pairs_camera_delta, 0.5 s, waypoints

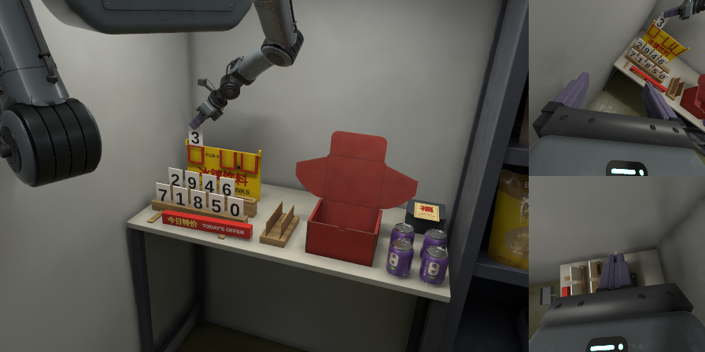R -256 -189 1556, -67 56 49, 34 -36 87, 4. L -467 -108 960, -2 29 96, 99 -12 6, 94. Base. Camera 711, 4 -92 -39

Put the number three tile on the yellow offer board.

R: position x=-3 y=+46 z=+20 rotation rx=-0.5 ry=+0.0 rz=+0.0 grip=-4 | L: position x=+0 y=+0 z=+0 | base forward=+0 left=+0 turn_left=+0.0
